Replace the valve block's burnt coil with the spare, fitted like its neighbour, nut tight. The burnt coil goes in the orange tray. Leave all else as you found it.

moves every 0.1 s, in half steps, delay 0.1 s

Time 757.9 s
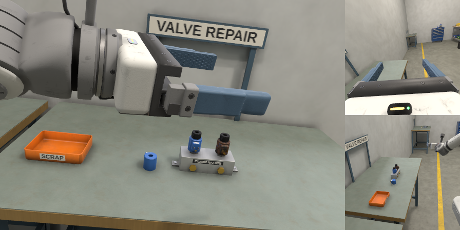C523 R519518323596506529528509405110e422464239

hold
B504500497
B513500488
B526499475
B536499461
R501502504 B543499453
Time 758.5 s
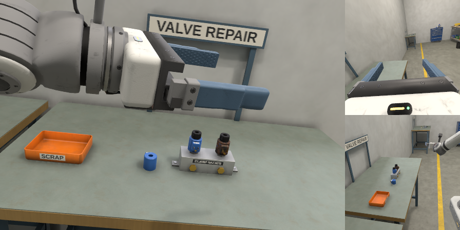C523 R521518328596506526526509404110e422464244

R500500498 B544499448
B541499446
R502500500 B532499451
B520498461
hold
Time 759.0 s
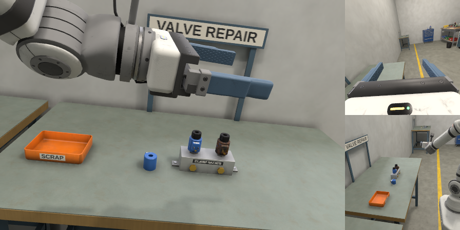C523 R527518336599506514514509401110e419464266

hold
R498500498
R498500502
hold
hold
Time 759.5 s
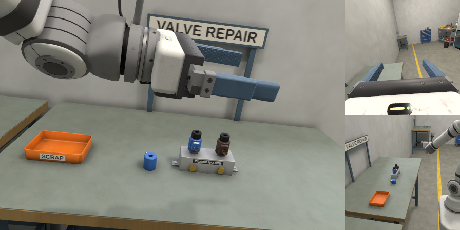C523 R528518335599506512512509401110e419464268

hold
R505508519509500504460 B500500500
R511516539525502510460
R516526556549506521460
R518528560574510529460
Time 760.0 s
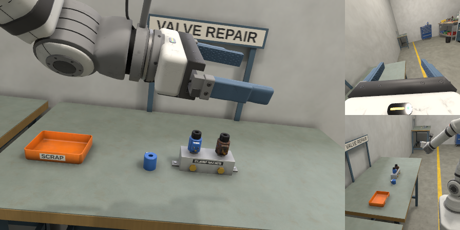C523 R530520340599510512510522403099e422464271

R516528560589516536460
R514528557593522539465
R513528555593526539500
R513528553593532539500
R513528555591536538500
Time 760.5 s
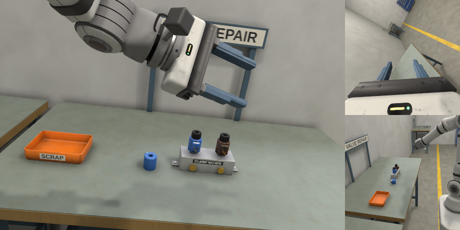C523 R534527355594533512477583449054e430463281

R513528555588540540500
R511528555584544539500
R511528553582550539500
R511528555580554539500
R511528555577558538500
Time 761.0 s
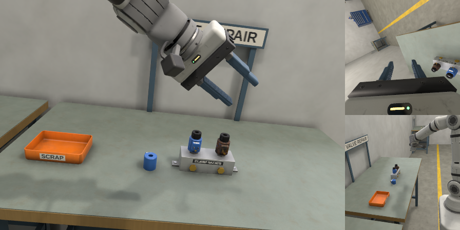C523 R537535369582556511444576534050e438465292

R511528553575562538500
R511528553570566539500
R511526555566570538500
R509526554564574538500
R509528552560576537500
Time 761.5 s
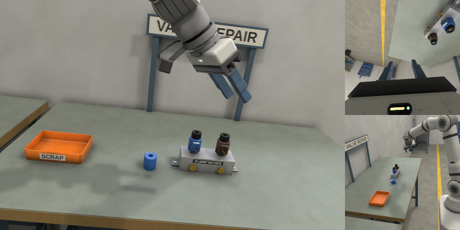C523 R540542383565575510469515594050e447469305

R509528552556580536500
R511528553551582535500
R509528552546584537500
R509530552542588536500
R509530552538590535500
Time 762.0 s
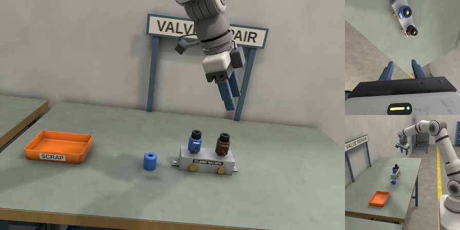C523 R542549396544589508544471585050e459477318

R507530552534592535500
R507528550528594535500
R510530548524596535500
R509534550518596534500
R509538554512594533500
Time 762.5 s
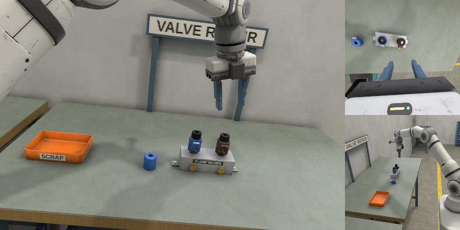C523 R544557410520598506597479513050e472493333

R509544554509586530500
R510548545505560519500
R507542530503530509500
R501524514502510502500
hold
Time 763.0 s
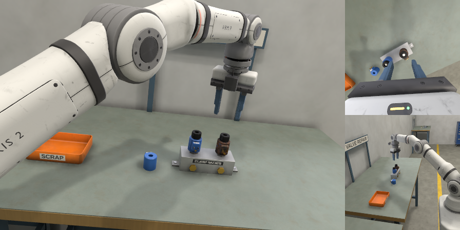C523 R546568421505600505591498459050e484516346

R502500500500500500500
hold
hold
R506512499497500504500
R512526500493502505500
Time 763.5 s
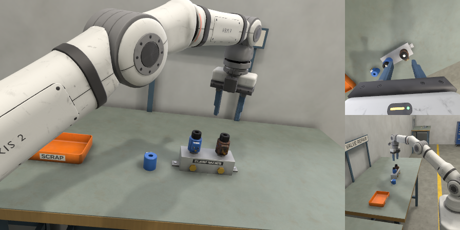C523 R546569421504600505591498459050e484517346

R514546500493502507500
R508558499493500505500
R503558496497500504500
R500556498
R500540498
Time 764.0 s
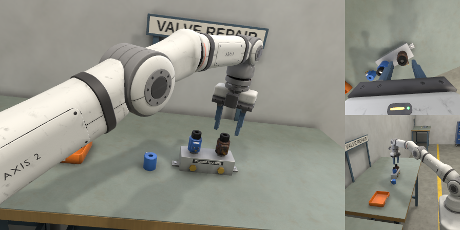C523 R549582421500600500591500458050e489529350

R500526500
R500512500
hold
hold
R500498500498500500460
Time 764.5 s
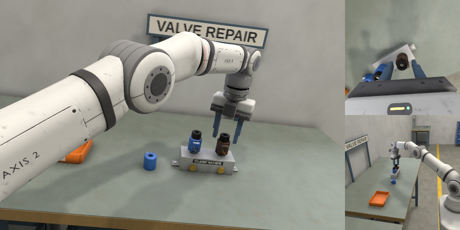C523 R549587421500600500591500458050e488528349

R500500500498500500460
R500500500500500500460
R500498498502500500460
R500498498500500500466
hold
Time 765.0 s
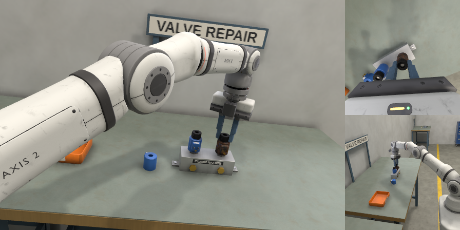C523 R548587421500600500591500458027e488528350

hold
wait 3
R502500498500468500500
R502500498500432500500
R502498498502404498500
R502498498502390498500
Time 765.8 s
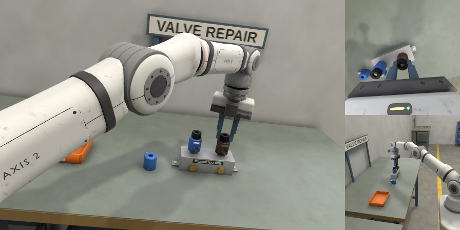C523 R548587421500600500598500479026e488529350

R502498498502384500500
R502498498502382500500
R502498498502382500500
R502498498502382500500
R502498498502382498500
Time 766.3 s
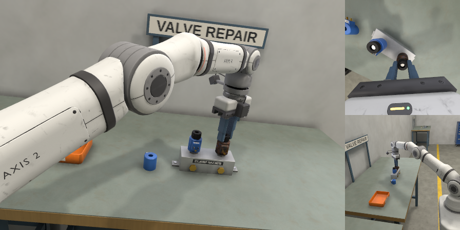C523 R548586421500600500569500572026e488529350

R502498498502382498500
R502498498502382500500
R502498498502382500500
R502498498502384500500
R502498498504384501500
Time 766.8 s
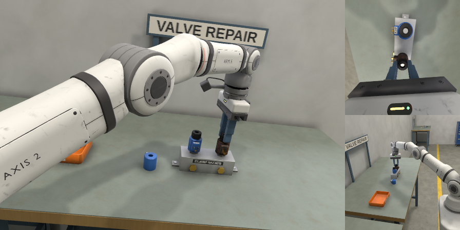C523 R548586421500600499472501596026e488529350

R502498498504382501500
R502498498504382501500
R502498498502382500500
R502498498502382500500
R502498498504382501500
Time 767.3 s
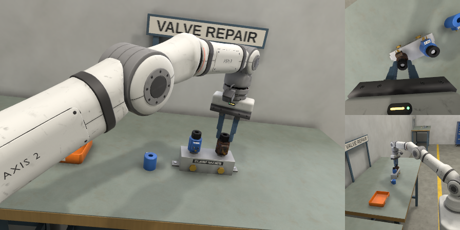C523 R548586421500600499403500524026e488529350

R502498498504382501500
R502498498502384500500
R502498498502384500500
R502498498502382500500
R502498498502382500500
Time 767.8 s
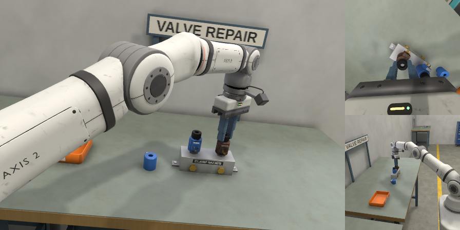C523 R548586421500600500430500428026e488529350

R502498498502382500500
R502498498502382500500
R502498498502382498500
R502498498504390499500
R502498498502430500500
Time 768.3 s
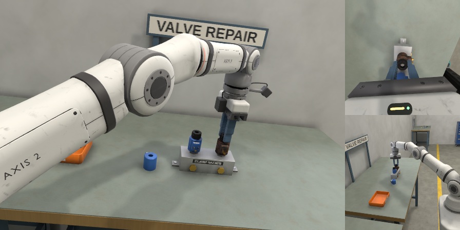C523 R548586421500600499527499404026e488529350

R502498498502472500500
hold
hold
R502498498502504500510
R502498498502512500500
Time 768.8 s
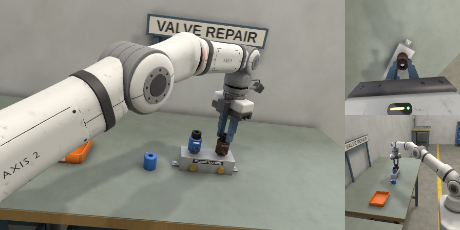C523 R548586421500600499556499417026e488528350

R502498498502532500500
R502498500500558500500
R500500500500586500500
R500502500500604502500
R500498500500614502500
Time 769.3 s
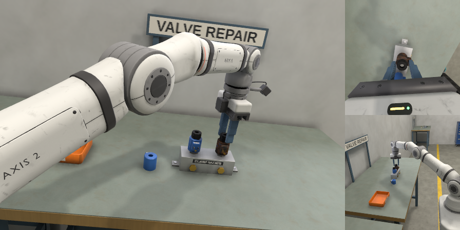C523 R549586421500600500519500402036e488528350

R500500500498616500500
R500500500498616500500
R498498500498616500500
R500498500498618502500
R500500500500618502500
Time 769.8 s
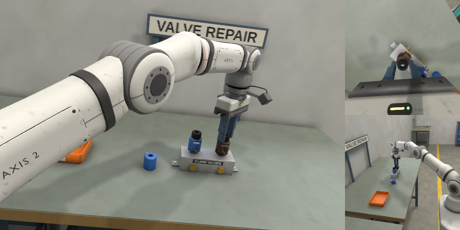C523 R549586421500600500426500433036e488528350

R500502498500616500500
R500498498498616500500
R500500500498616502500
R500500502498616502500
R500500498498616500500
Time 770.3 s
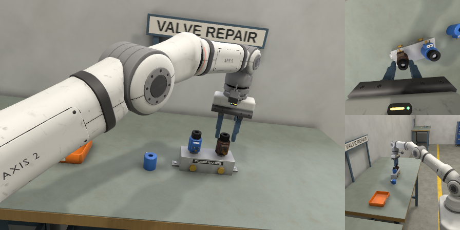C523 R549586421500600500405500531036e488529350

R498498498500618500500
R500498500500618500500
R500498500500616500500
R500502500498616502500
R500500500498616502500
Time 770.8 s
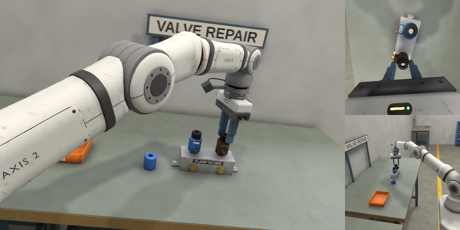C523 R549586421500600500479500598036e488528350

R500500500498616500500
R500500500500616500500
R500498500500618500500
R500500498500618500500
R500500500498616500500
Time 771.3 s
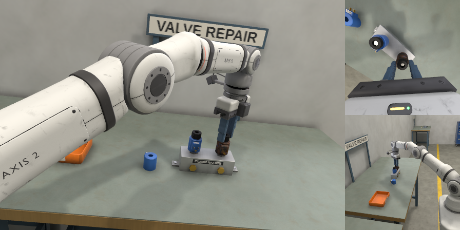C523 R549586421500600500574500567036e488528350

R500498500498616500500
R500500500500616502500
R500500500500610502464
R500498500500572500500
R500500500498530500500
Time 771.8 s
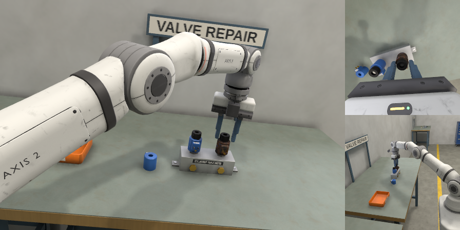C523 R549586421500600500596500471033e488528350

R502500498500508500500
hold
hold
hold
hold
R502500498500466500500
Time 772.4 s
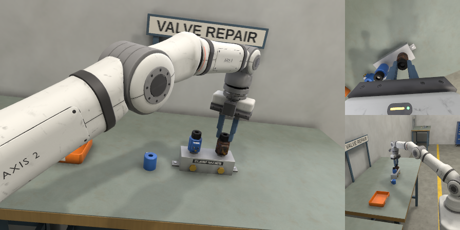C523 R548586421500600500590500457026e488528350

R502500498500430498500
R502500498502406498500
R502500498502396498500
R502500498502390500500
R502500498500388500500
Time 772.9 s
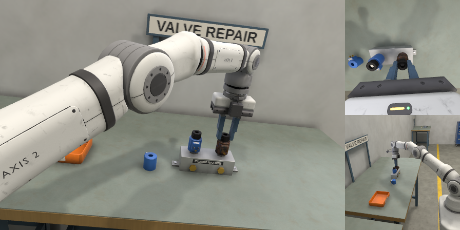C523 R548586421500600500599500514026e488528350

R502500498502388500500
R502500498502390500500
R502500498502390500500
R502500498502390498500
R502500498502390498500
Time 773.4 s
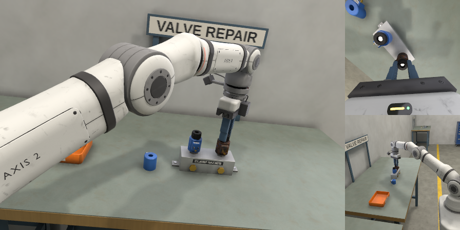C523 R548586421500600500544501590026e488529350

R502500498502388500500
R502500498502388500500
R502500498502390500500
R502500498504390501500
R502500498504390501500
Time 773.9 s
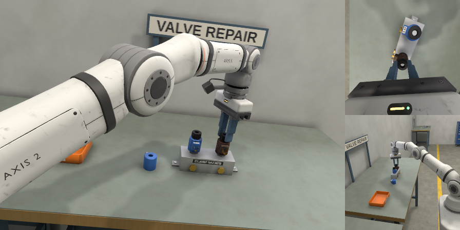C523 R548586421500600499450501587026e488529350

R502500498504388501500
R502500498502388500500
R502500498502390500500
R502500498502390500500
R502500498504390501500
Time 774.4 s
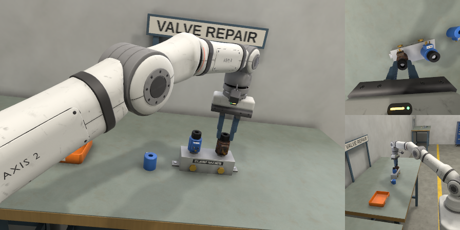C523 R548586421500600499400500507026e488529350

R502500498504388501500
R502500498502388500500
R502500498502390500500
R502500498502390500500
R502500498502390500500
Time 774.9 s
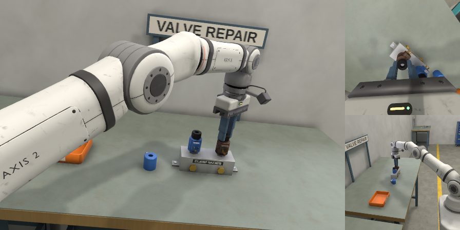C523 R548586421500600500438500422026e488528350

R502500498502388500500
R502500498502388500500
R502500498502390500500
R502500498502398500500
R502500498502432500500
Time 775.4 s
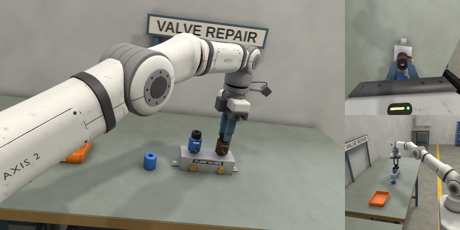C523 R548586421500600499530499405026e488529350

hold
hold
R502500498502498500500
hold
hold
R500500498500500500500
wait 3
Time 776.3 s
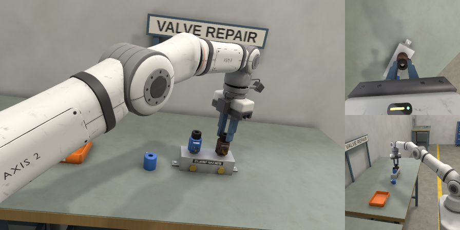C523 R548586421500600499556499417026e488529350

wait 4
R500500500500500500510
R502500498502504500500
R502500498502510500500
R502498498502530500500
R500500500500556500500
R500500500498584500500
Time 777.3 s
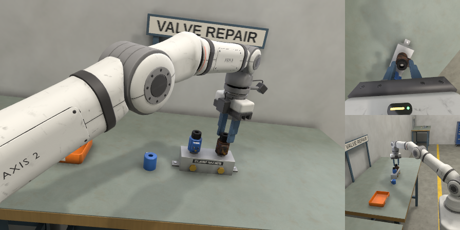C523 R549586421500600500543500410036e488528350

R500498500498604500500
R500500500500614500500
R500500500500618500500
R500498500498618502500
R500498500498616502500
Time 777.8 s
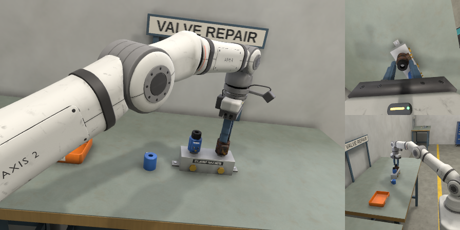C523 R549586421500600500451500413036e488528349

R500500500498616500500
R498498498500616500500
R498500500500616500500
R500500500498616502500
R500500500498616502500
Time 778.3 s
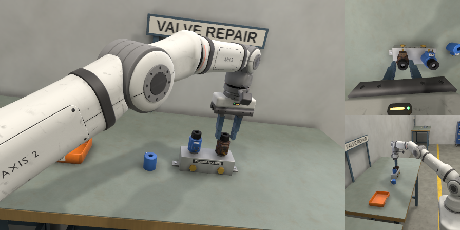C523 R549586421500600500400500499036e488528349

R500500500500618500500
R500498498500618500500
R500500500498616502500
R500502500498616502500
R500502500498616500500
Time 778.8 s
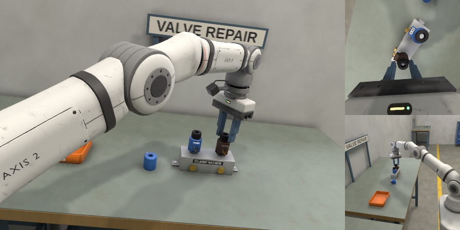C523 R549586421500600500449500586036e488529350

R500496498500616500500
R500498500500616500500
R500500500500618500500
R500500500498618500500
R500498500498616502500
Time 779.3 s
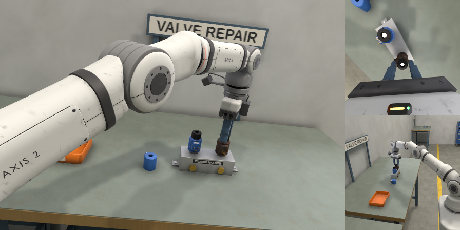C523 R549586421500600500549500587036e488528350

R500500500500616502500
R500500500500616500500
R500498498498616500500
R500500500498616500500
R500502500498610500464
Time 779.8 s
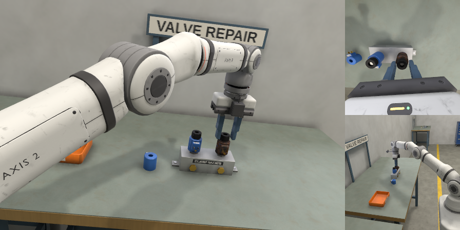C523 R549586421500600500600500501036e488529350

R500498500500572500500
R500500500500532500500
hold
hold
hold
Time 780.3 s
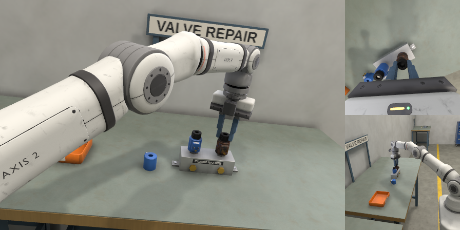C523 R548586421500600500591500458026e488528350

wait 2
R504500501502466500500
R504500501502430500500
R502500500502402500500
R502500500502390500500
R502500500502382500500
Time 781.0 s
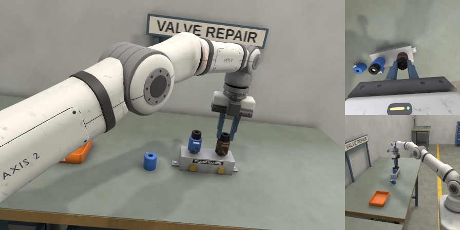C523 R548586421500600500600500498026e488529350

R502500500502382500500
R502500500504382501500
R502500500504382501500
R502500500502382500500
R500500500502384498500
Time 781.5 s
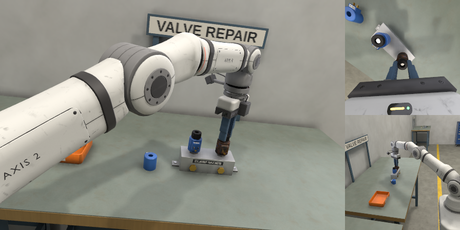C523 R548586421500600500552500586026e488529350

R500500500502384498500
R500500498502384500500
R500500498502384500500
R500500498502384500500
R500500498502382500500
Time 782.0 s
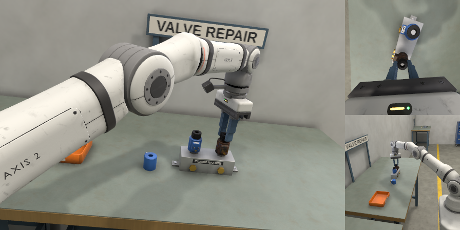C523 R548586421500600499452501588026e488529350

R500500498502382500500
R500500498502384500500
R503500496502384502500
R503500496502384502500
R503500496502384500500
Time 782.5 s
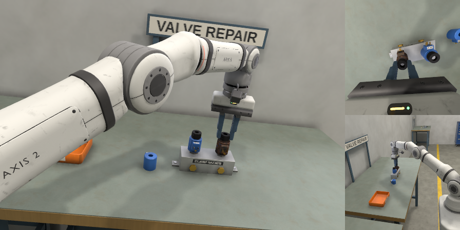C523 R548586421501600500400501502026e488529350

R503500496502384500500
R503500496502384500500
R503500496502382500500
R505500497502382500500
R504500499502384500500
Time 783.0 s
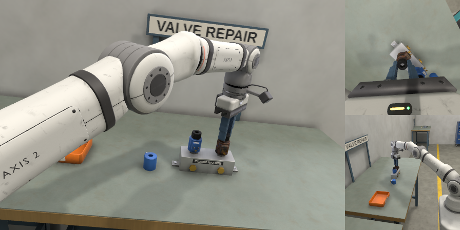C523 R548586421500600500448500415026e488528350

R504498499502384500500
R504498499502384498500
R504498499504392499500
R504500499504430501500
R504500499502472500500
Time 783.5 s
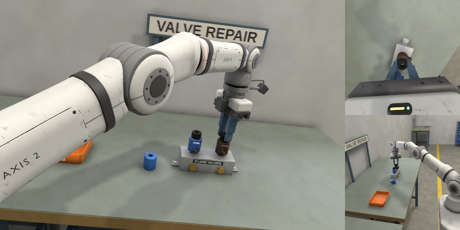C523 R548585421500600499546499411026e488529350

hold
hold
R500500500500500500500
hold
hold
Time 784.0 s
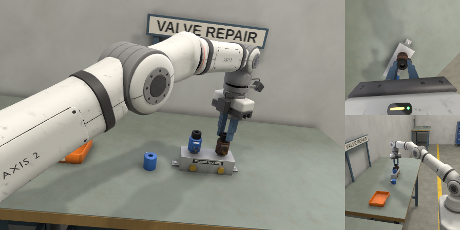C523 R548585421500600499557499418026e488529350

hold
R502500500500504500510
R504500499502512500500
R504500499502534500500
R502498500500558500500
R500498500498586500500
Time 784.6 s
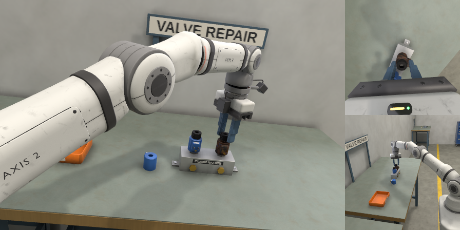C523 R549585420500600500543500410036e488528350

R500500500498606500500
R500500500500614500500
R498498500500616500500
R498500500498616502500
R500500500498616502500
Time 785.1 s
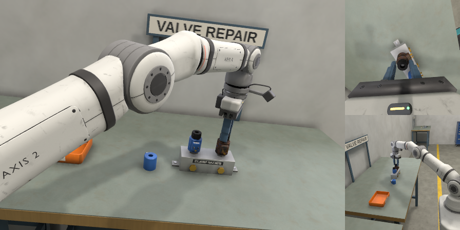C523 R549585421500600500451500413036e488528350

R500500500498618500500
R500498498500618500500
R500498498500616500500
R500500500498616502500
R500500500498616502500
